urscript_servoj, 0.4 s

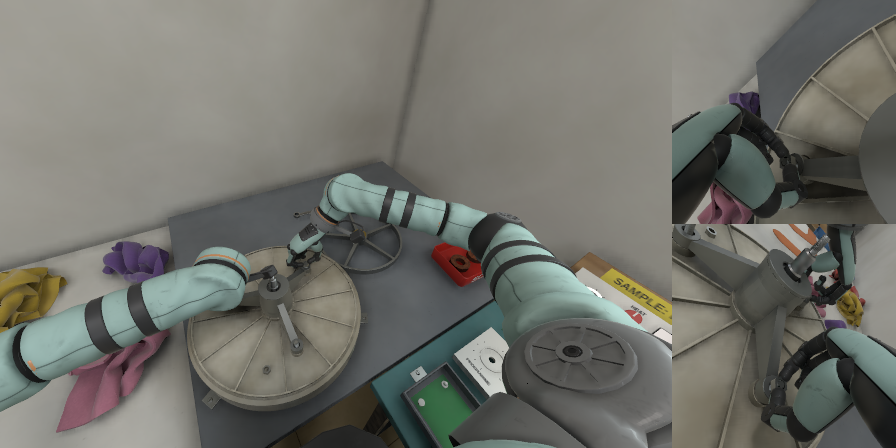R joints 49 58 -45 96 117 -76 -24, 478 -189 70, 0 -1 -100, 14 99 -1, 3, tips 15 27 90, 16 48 91, 5 37 59. L joints 73 24 -72 100 77 -122 142, 476 -6 69, -1 0 -100, -97 -26 1, 4, tips 15 -26 89, 15 -48 91, 5 -37 60. Torso joints 278. Base. Head -30 38. Camera 117 -44 561, 62 -39 -68, -49 -87 5
servoj([0.8589, 1.0102, -0.7831, 1.6819, 2.0484, -1.3291, -0.4236]) # right
rq_move(246) # right
set_thumb([0.015, 0.027, 0.090]) # right
set_index([0.016, 0.048, 0.091]) # right
set_middle([0.005, 0.037, 0.059]) # right
servoj([1.2680, 0.4139, -1.2543, 1.7422, 1.3394, -2.1330, 2.4837]) # left
rq_move(244) # left
set_thumb([0.015, -0.026, 0.089]) # left
set_index([0.015, -0.048, 0.091]) # left
set_middle([0.005, -0.037, 0.060]) # left
set_torso([0.278])
set_base([0.000, 0.000, 0.0000])
set_head([-0.5170, 0.6658])

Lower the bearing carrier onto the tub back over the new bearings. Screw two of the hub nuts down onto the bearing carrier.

servoj([0.7715, 1.0796, -0.8130, 2.0416, 1.2141, -1.2545, 0.9607]) # right
rq_move(255) # right
set_thumb([0.016, 0.035, 0.086]) # right
set_index([0.017, 0.039, 0.086]) # right
set_middle([0.005, 0.037, 0.057]) # right
servoj([1.2123, 0.6536, -1.2240, 1.8350, 1.1403, -1.2759, 1.2158]) # left
rq_move(255) # left
set_thumb([0.016, -0.034, 0.087]) # left
set_index([0.018, -0.039, 0.087]) # left
set_middle([0.005, -0.037, 0.057]) # left
set_base([0.000, 0.000, -0.0002])
set_head([-0.5188, 0.6652])
